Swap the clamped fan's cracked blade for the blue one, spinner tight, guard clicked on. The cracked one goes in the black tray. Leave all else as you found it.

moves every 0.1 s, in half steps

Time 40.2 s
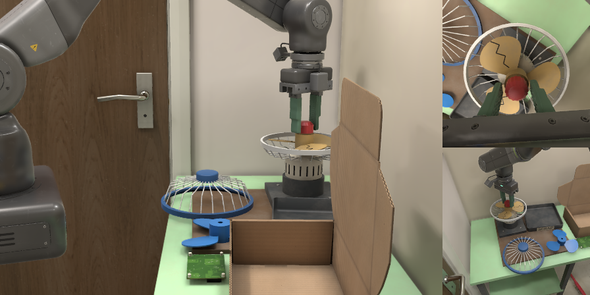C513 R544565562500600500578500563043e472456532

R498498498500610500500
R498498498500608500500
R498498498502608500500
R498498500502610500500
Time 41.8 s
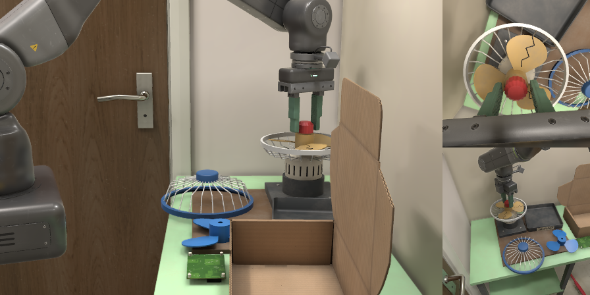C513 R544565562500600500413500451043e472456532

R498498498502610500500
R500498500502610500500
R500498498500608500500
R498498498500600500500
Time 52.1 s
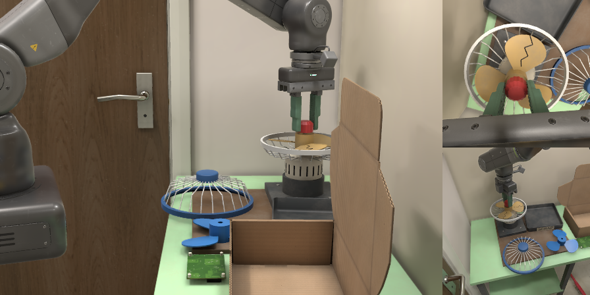C513 R544565562501600500411501455032e471456531

R498496498500390500500
R498496500500392500500
R498498500500392500500
R498498498500390500500
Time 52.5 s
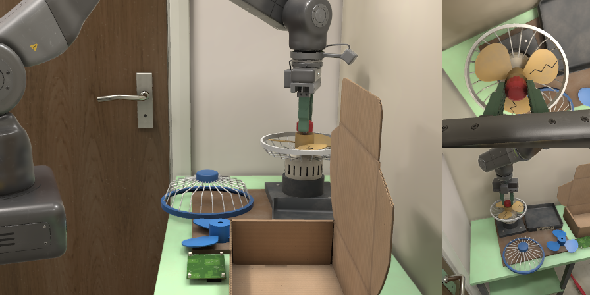C513 R544565562500600501483501402032e471456531

R498498498500390500500
R498498498498390500500
R498498498498392500500
R498498500500392500500
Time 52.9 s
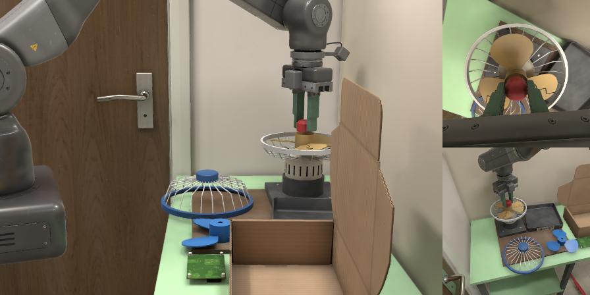C513 R544565562500600500552500415032e471456531

R498498498500390500500
R498498498500390500500
R498498498500390500500
R498498498500392500500
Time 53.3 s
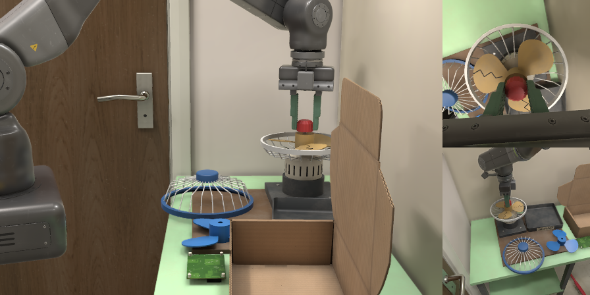C513 R544565562500600500598500481032e472456531

R498498498500392500500
R498498498500390498500
R498496498500390498500
R498496498500390500500
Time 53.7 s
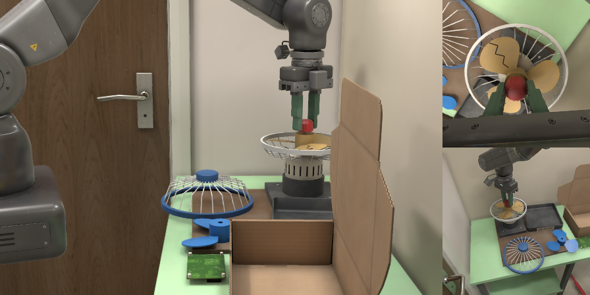C513 R544564562500600500574500567032e471456531

R498498500500390500500
R500498500500392500500
R498498498500392500500
R498498498500390500500
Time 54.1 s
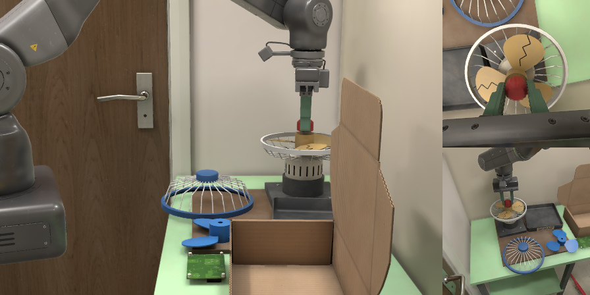C513 R544564562500600500501500600032e472456531

R498498498500398498500
R498498500500436498500
hold
hold
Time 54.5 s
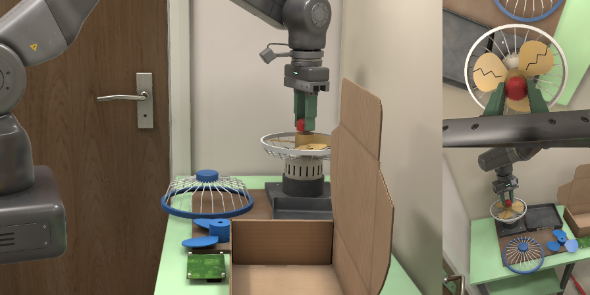C513 R544564562501600500463500593032e471456531

R500498498
R500496498
R498490498
R498482498
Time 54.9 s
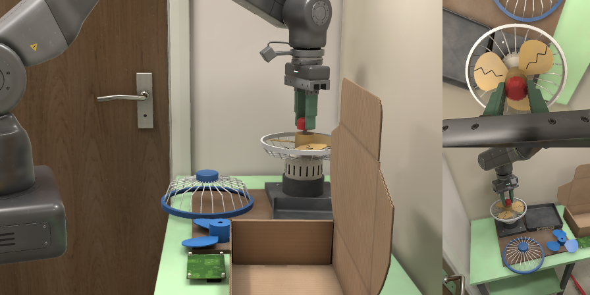C513 R544563562500600500463500593032e471456531

R498480498
R498482500
hold
R498496498
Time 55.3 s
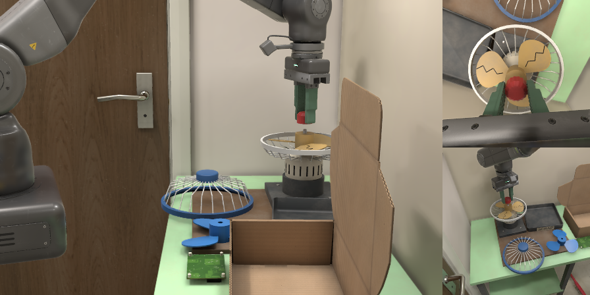C513 R544560562501600500463500593032e470454531

hold
hold
R488492486
R476486470500498502500
R461490450
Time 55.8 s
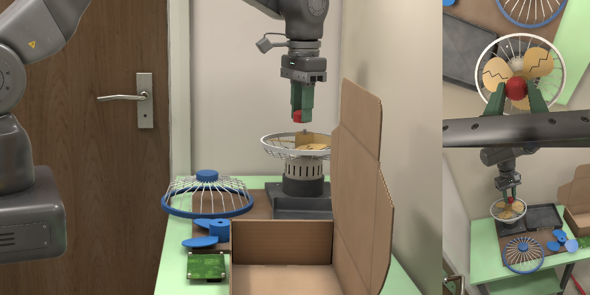C513 R541559558500600500462500593032e468452529

R449502434
R442516427
R440528424500502500500
R444542427500508500500
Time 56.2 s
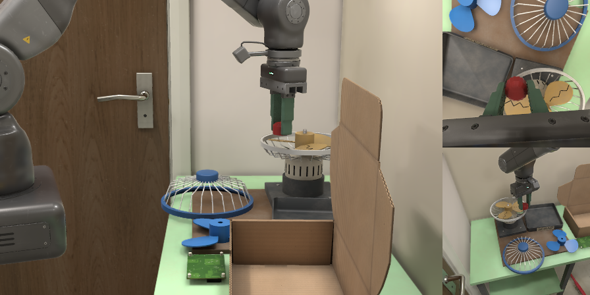C513 R528564542500600500464500593032e463444521

R447552432500514500500
R452564438500522500500
R457572447500528500500
R466582457500532500500
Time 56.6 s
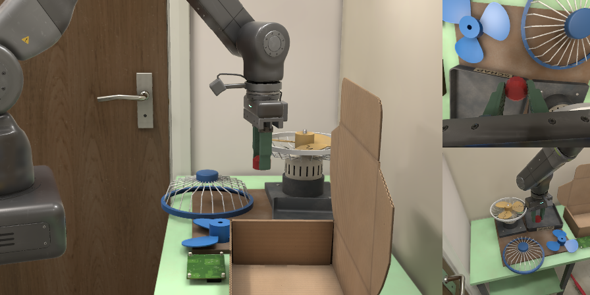C513 R519579530500600501481499598032e465444518

R473588466500532500500
R481588477498532500500
R488578486498530500500
R493560493500528500500
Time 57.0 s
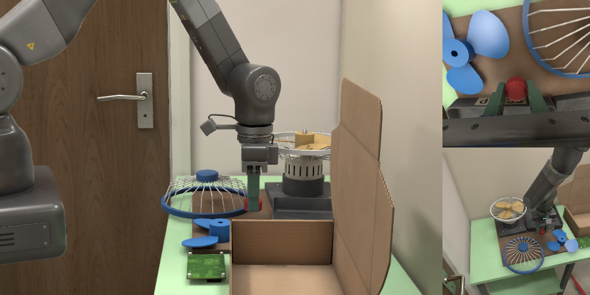C513 R515597525499600500504500600032e475454522

R496540497502526498500
R498528500
R498520498500504500500
R500510500
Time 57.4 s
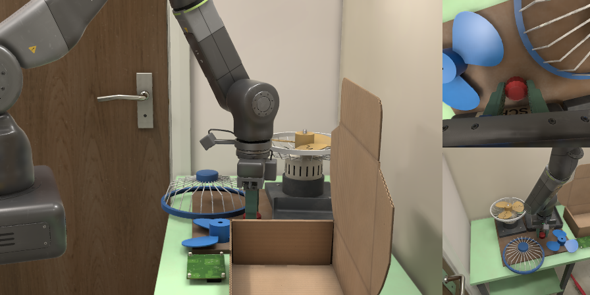C513 R515603525500600500514500599032e479459524

hold
hold
R500504500500500500517
hold
hold
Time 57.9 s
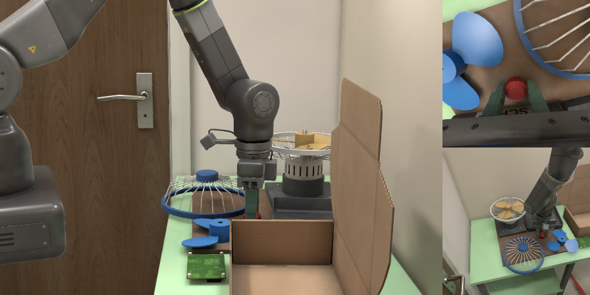C513 R515603525500600500514500599045e479459524

hold
hold
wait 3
R498480498
R498458500500498500511
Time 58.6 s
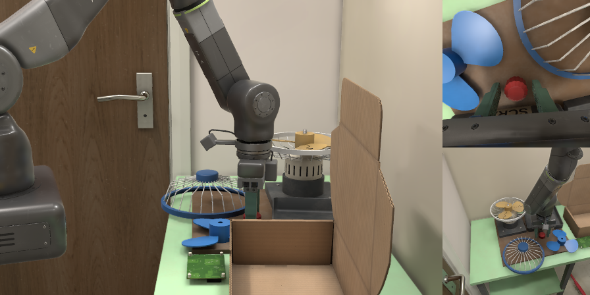C513 R515602525500600500514500599049e478458524

R500434502500490500500
R503416505500480500500
R512402514500476500500
R521398525500476500500
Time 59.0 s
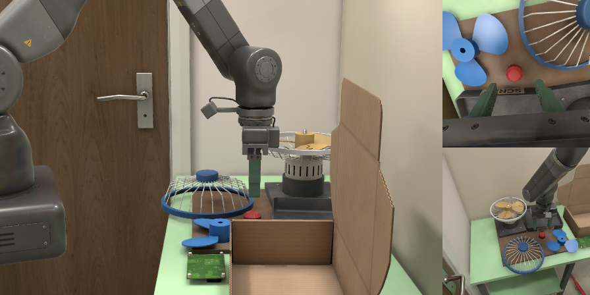C513 R517585527500600500502500600060e468447519

R528404541500474500500
R539414552500474500500
R548426562500478500500
R554440571500484500500
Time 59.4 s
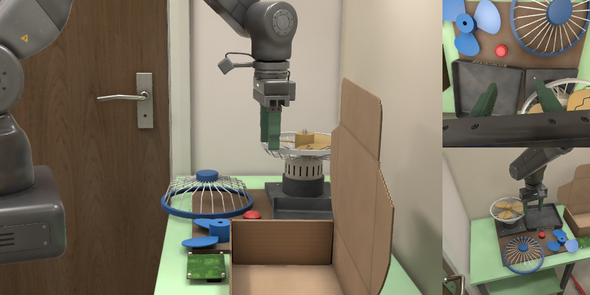C513 R525566537500600500483500599060e461442519

R559456577500490500500
R563474580
R561494580
R554512573
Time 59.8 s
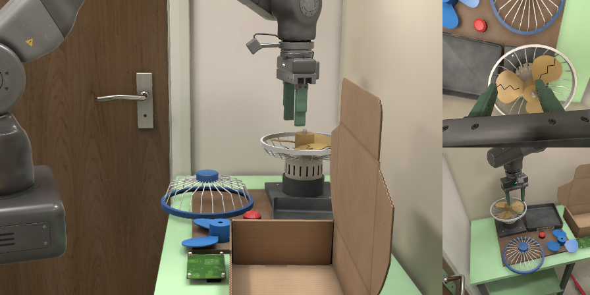C513 R539560555500600499479500598060e467449527

R537528550
R517538523
R505538505
R500532500
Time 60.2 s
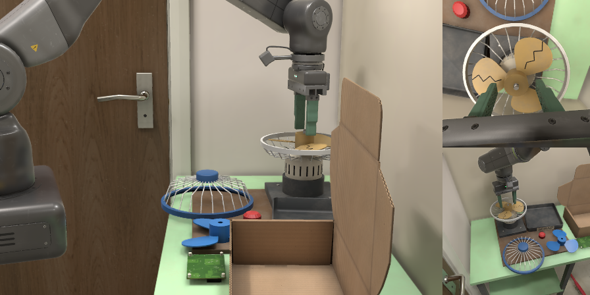C513 R544567562500600500479500598060e472457532

R498518498
hold
R498498498
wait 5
R498498498500500500460
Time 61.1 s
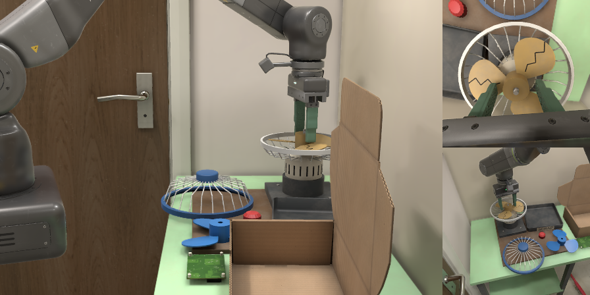C513 R544569562500600500479500598060e473458533

R498498498500500500460
R498498498502500500460
R498498500502500500460
R498498500500500500490
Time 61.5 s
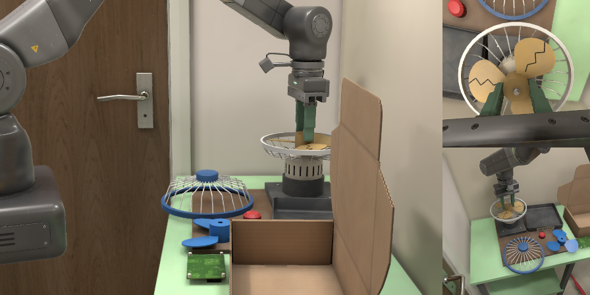C513 R544569562500600501479499598038e473458532

R498498498500500500490
R498498498500500500490
hold
hold
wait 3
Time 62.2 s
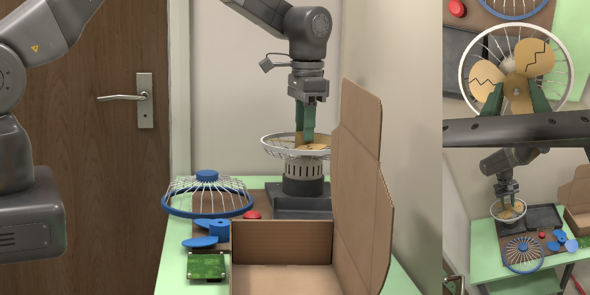C513 R544569562500600500479500598038e473458532

R498484498
R498468498
R498454498
R498450500
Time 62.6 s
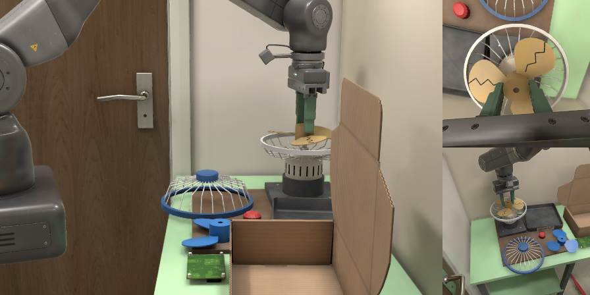C513 R544564562500600500479500598038e471456531

R498456500
R498468498
R500484498
R500494498
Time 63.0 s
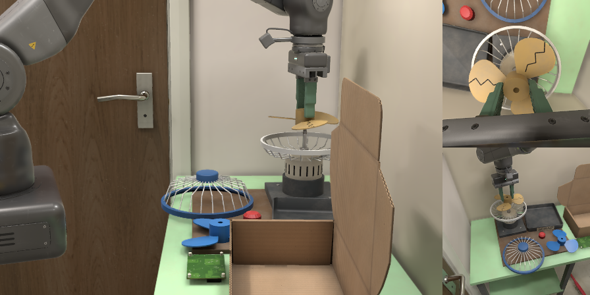C513 R544557562500600500479500598038e469453530

hold
hold
R499488496500516500500
R499478490500532500500
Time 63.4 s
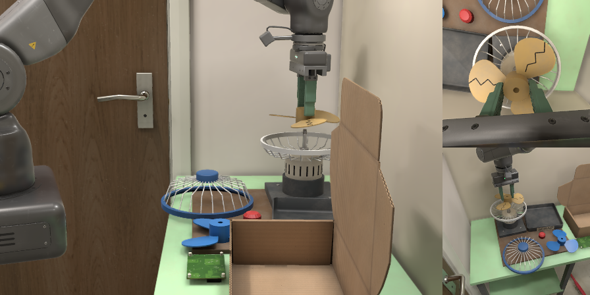C513 R544555562500600500487500599038e469453529

R500470474500536500500
R502470458500536500500
R505472442500538500500
R506476430500538500500
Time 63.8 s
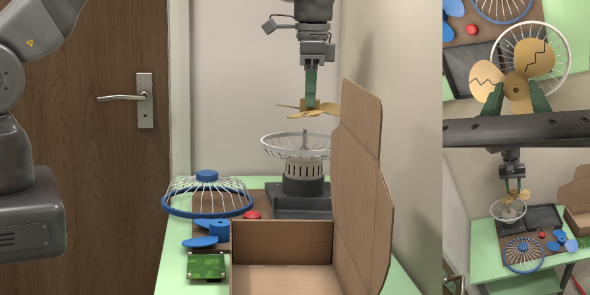C513 R545550554500600500512500599038e468449524

R505482426500536500500
R505488424500536500500
R505496424498536500500
R507504424498536500500
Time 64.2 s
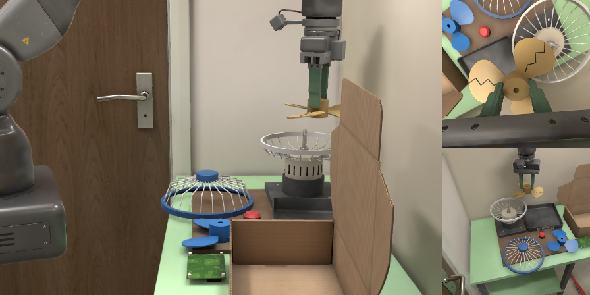C513 R547548535500600500542500591038e467445516

R507512426500536500500
R505520428500536500500
R503532436500536500500
R504544444500536500500
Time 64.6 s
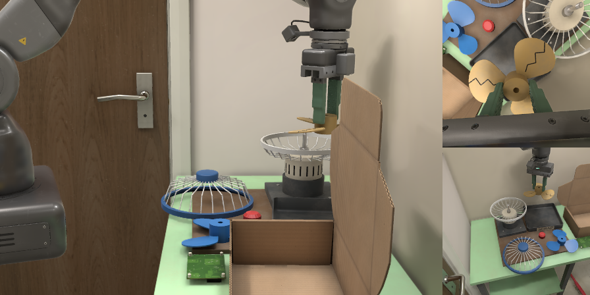C513 R548554521500600501565500576038e470445510

R504556460498530500500
R500564476498522500500
R498564490500512500500
R498560498
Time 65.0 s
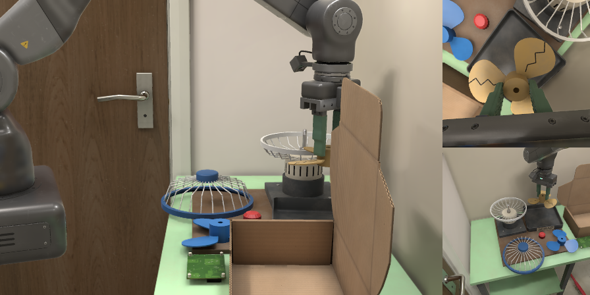C513 R549568516499600500575500566038e476450509

R498560500
R498558500
R498554500
R498548500
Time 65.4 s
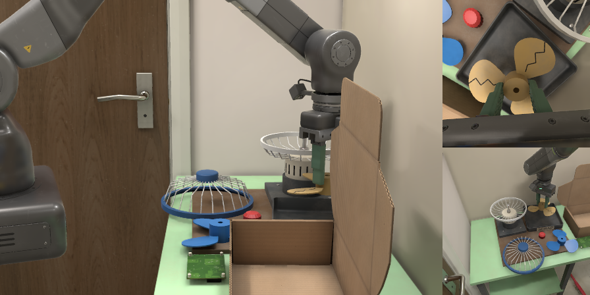C513 R549581516499600500575500566038e482456511

R498534500
R498520500
R498510500
hold
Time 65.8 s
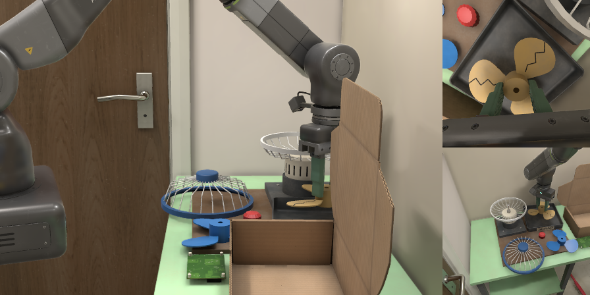C513 R549585516499600500575500566038e485459511

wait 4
R498496502
hold
hold
hold
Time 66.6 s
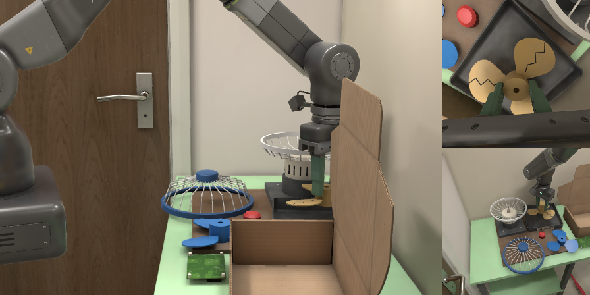C513 R549585516500600500575500566038e484459512

R498512500
R498524500500502498500
R498530500
R498530500
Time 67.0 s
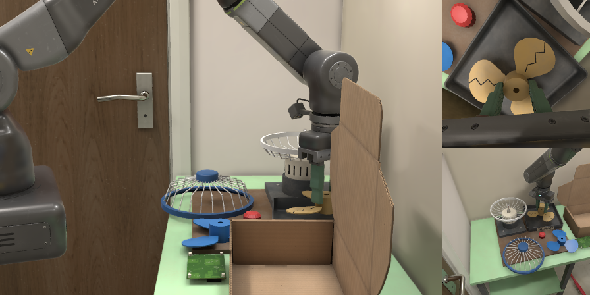C513 R549589516500600500576499565038e486462512

R498530500
R500528500
R498526500
R498522500
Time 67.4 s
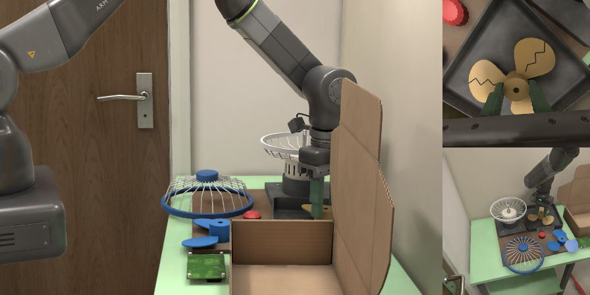C513 R549595516500600500576500565038e489466513

R498510500
hold
hold
R498502500500500500522
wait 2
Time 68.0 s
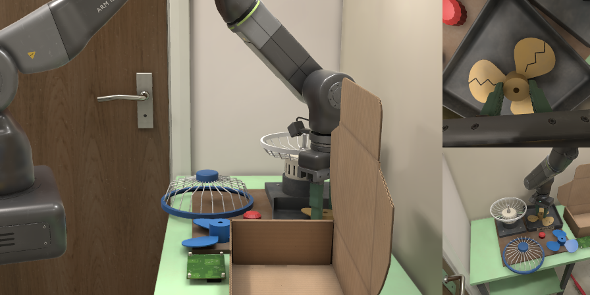C513 R549597516500600500576500565038e490467513

hold
hold
hold
hold
hold
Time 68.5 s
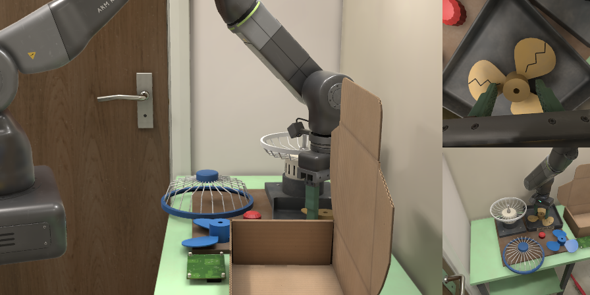C513 R548598516500600500576500565060e490467514

R498480500
R498460500
R498446500
R498442500
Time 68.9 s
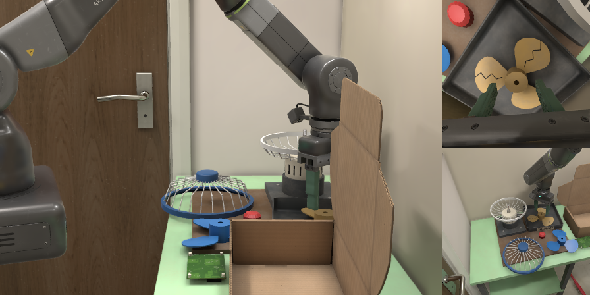C513 R548589516500600500576499565060e487462513

R498438500
R494434499
R477424495
R455424489
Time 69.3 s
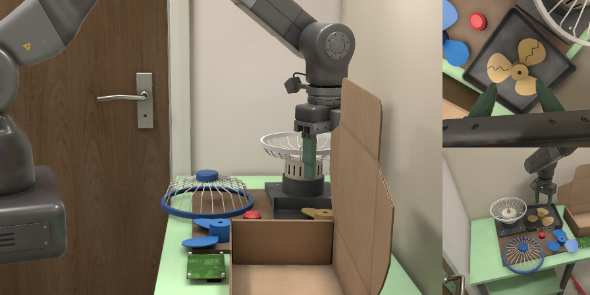C513 R545574515500600500576499565060e479453510

R428448483
R406480478
R398508477
R398528477500498502500
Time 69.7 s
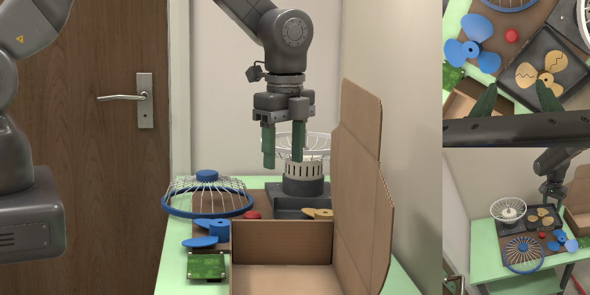C513 R528571511501600500576499565060e467442507

R402542477
R406548478
R414552481
R424554483
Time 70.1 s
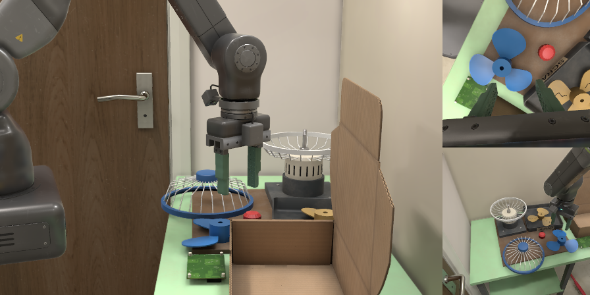C513 R506582506500600500575500566060e465440508

R447546486
R469532491
R484516498
hold
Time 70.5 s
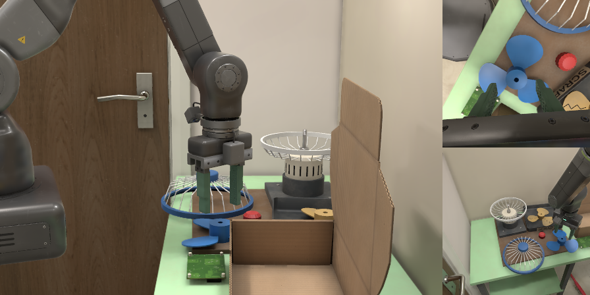C513 R500589505500600500575500566060e468443510

hold
hold
R500512498500498498500
R500526498
R500532500
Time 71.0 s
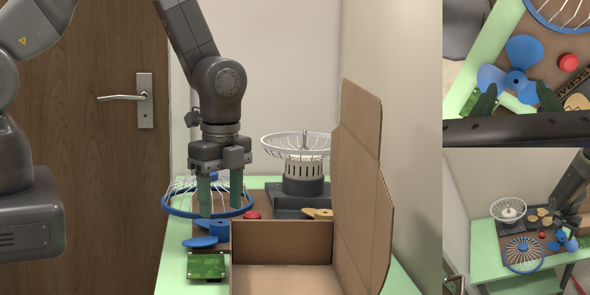C513 R500592505500600500575500567060e470445511

R500532500
R498528500
R498520500
R498510500
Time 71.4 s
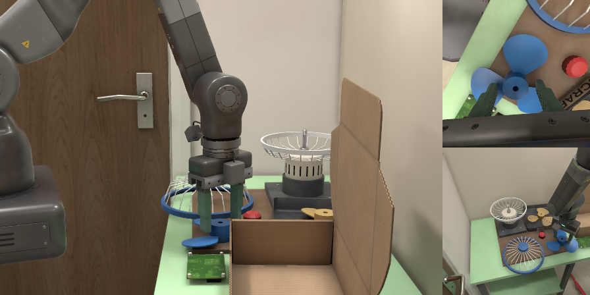C513 R500598505500600500575500566060e475450512

R498502500
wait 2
R498498500500500500460
R498498500500500500460
R500500500500500500460
hold
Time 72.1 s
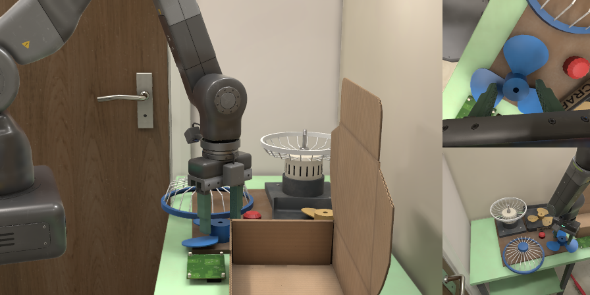C513 R500598505500600500575500566054e475450513

R498498500500500500460
R498498500500500500463
hold
hold
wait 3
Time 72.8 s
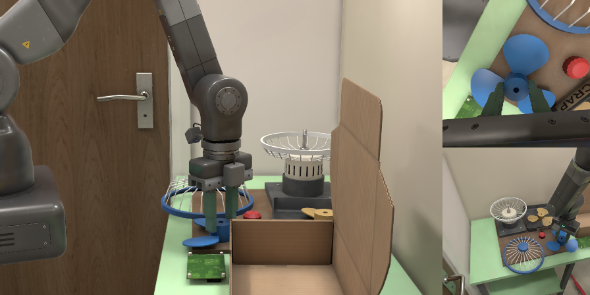C513 R500598505500600500575500566036e475450513

R498486498
R498472498
R498468500
R498474500
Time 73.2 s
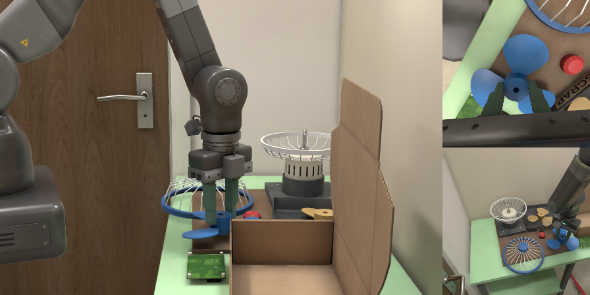C513 R500594505500600500575500566036e472447511

R498484500
hold
hold
hold
R500486502
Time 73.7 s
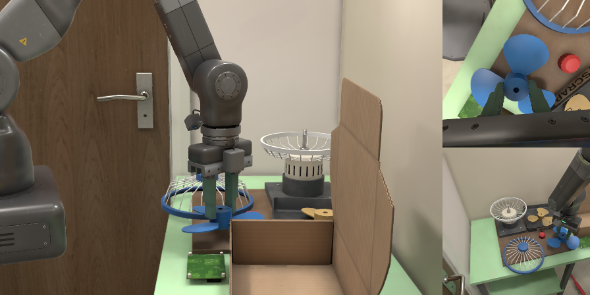C513 R500592505500600500575500566036e470446511

R502470502
R507448509
R513432520
R523422536
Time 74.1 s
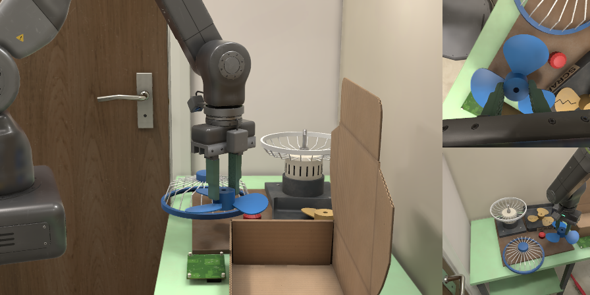C513 R502582507500600500575500566036e462439509

R533424547
R544430557
R549438564
R551446568
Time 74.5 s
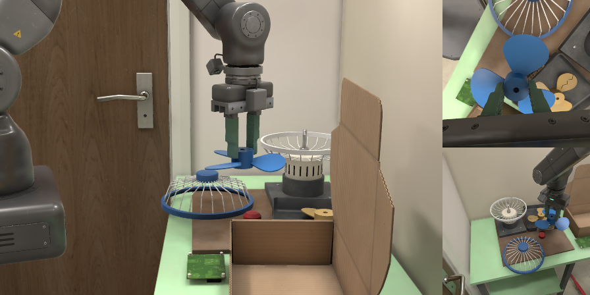C513 R511566520500600500575500567036e455435510

R552454570
R556460575
R558466575
R557472577
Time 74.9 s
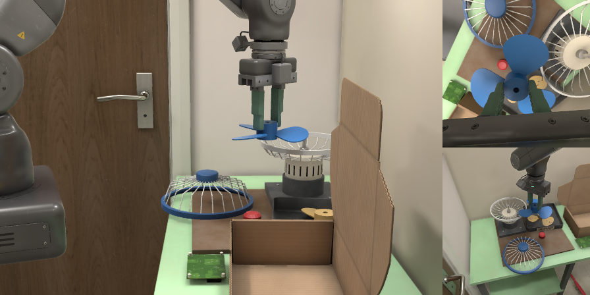C513 R524557536500600500575500567036e457438515

R557474577
R559480577
R559488577
R554500571
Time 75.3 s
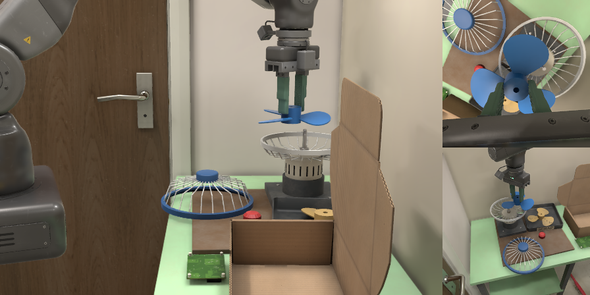C513 R535554551500600500575500566036e464446524

R546510559
R527518536
R510520516
R502512502
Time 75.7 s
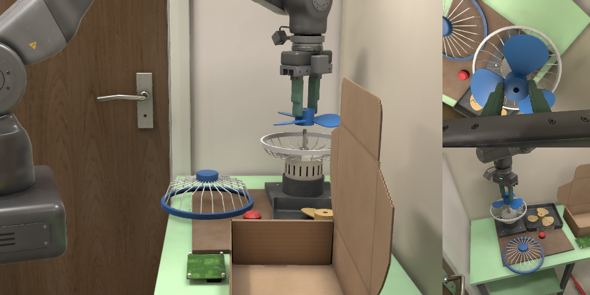C513 R544557562500600500575500566036e469453530

hold
R498500498
hold
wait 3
R499498496
